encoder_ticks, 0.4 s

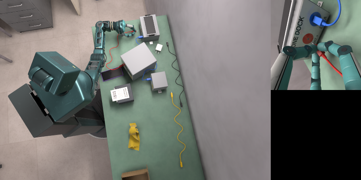R joints -52 39 52 -97 -88 -87, 583 261 50, 70 -47 -54, -41 35 -84, 3, tips 0 -5 148, 11 6 150, -11 6 149. Torso joints 557. Base. Camera 177 -294 1253, 12 16 -98, 80 -60 0
1460,2488,2636,939,1048,1059,3,0,-5,148,11,6,150,-11,6,149,557,0,0,2048

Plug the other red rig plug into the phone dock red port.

1470,2470,2689,961,1082,1019,17,1,-3,147,-25,-5,122,25,-4,120,557,0,0,2048
